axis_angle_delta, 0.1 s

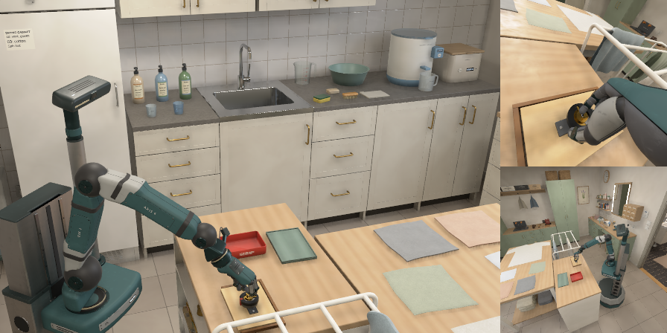R 546 162 55, -4 30 -95, 99 -15 -9, 18, tips 15 23 125, 16 67 124, 6 44 74. Base. Camera 1115 -1051 1104, -38 82 -42, 91 42 0

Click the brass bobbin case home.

position: -0.3 0.1 -1.2; rotation: -0.24 0.97 -0.10 1.5; gripper: 2.2; thumb: 0.0 0.0 0.0; index: -0.2 0.9 0.3; middle: 0.0 0.0 0.0
base: 0.0 0.0 0.0
